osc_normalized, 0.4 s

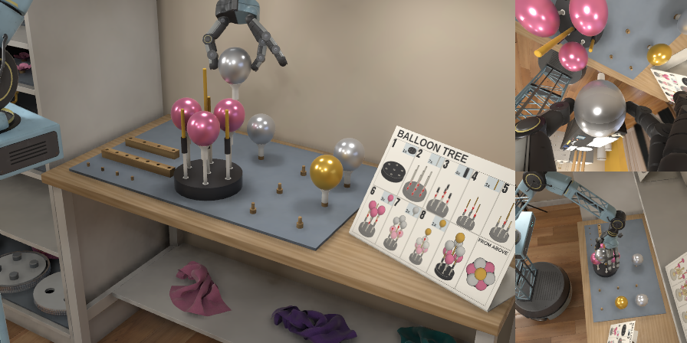R 699 -118 404, -34 -26 -90, 59 -81 1, 84, tips 0 -56 176, 30 120 161, 0 51 178, -30 120 161. Camera -535 -1323 910, 67 61 -43, 68 -74 0

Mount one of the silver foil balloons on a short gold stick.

[0.056, 0.174, 0.055, 0.006, 0.003, 0.443, -0.06, 0.000, 0.000, 0.000, 0.000, 0.000, 0.000, 0.000, 0.000, 0.000, 0.000, 0.000, 0.000]
